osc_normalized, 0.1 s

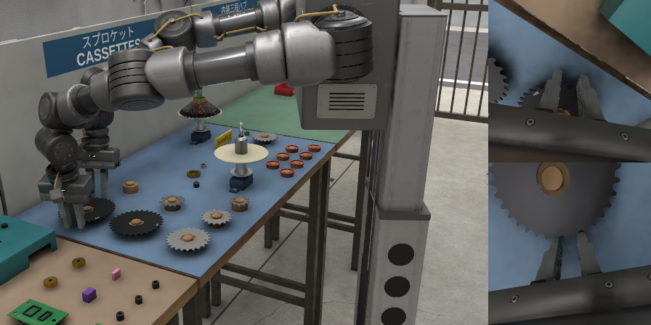R 637 -37 27, 1 16 -99, 100 -9 0, 22. L 650 115 28, -1 -16 -99, 100 -8 0, 22. Base. Camera 207 1249 648, 4 -92 -38, -100 -4 0

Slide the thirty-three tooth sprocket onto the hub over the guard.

[0.000, 0.000, 0.000, 0.000, 0.000, 0.000, 0.61, 0.000, 0.000, 0.000, 0.000, 0.000, 0.000, 0.60, 0.000, 0.000, 0.000]
